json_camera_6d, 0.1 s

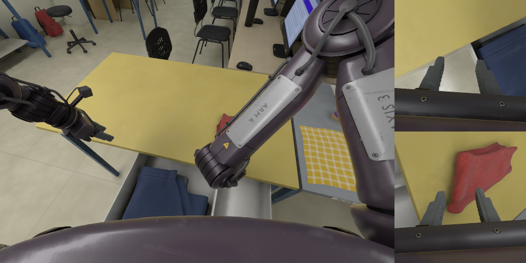R 110 82 591, 15 -7 99, 19 -98 -10, 44. L -322 6 542, 23 33 92, 72 57 -39, 47. Base. Head 0 55. Camera 739, 0 -57 -82
{"right": {"position": [0.110, 0.082, 0.591], "rotation": [-0.970, -0.199, 0.137, 0.187, -0.977, -0.098], "gripper": 0.044}, "left": {"position": [-0.322, 0.006, 0.542], "rotation": [0.652, -0.751, 0.103, 0.721, 0.573, -0.388], "gripper": 0.047}, "base": [0.000, 0.000, 0.000], "head": [-0.001, 0.961]}

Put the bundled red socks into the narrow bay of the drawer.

{"right": {"position": [0.112, 0.070, 0.578], "rotation": [-0.968, -0.207, 0.141, 0.209, -0.978, 0.000], "gripper": 0.044}, "left": {"position": [-0.322, 0.006, 0.542], "rotation": [0.652, -0.751, 0.103, 0.721, 0.574, -0.388], "gripper": 0.047}, "base": [0.000, 0.000, 0.000], "head": [-0.001, 0.961]}
